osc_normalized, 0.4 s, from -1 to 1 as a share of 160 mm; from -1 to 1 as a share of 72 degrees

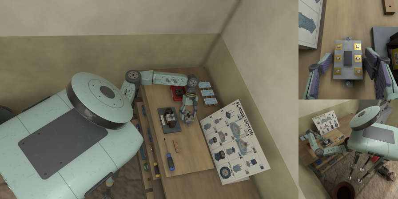R 734 -157 41, -28 -47 -84, -86 51 0, 76. Base. Camera -134 -335 1341, 48 27 -83, 71 -67 19

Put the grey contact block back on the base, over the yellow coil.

[-0.003, -0.001, -0.001, 0.000, 0.000, 0.000, 0.20, 0.000, 0.000, 0.000]
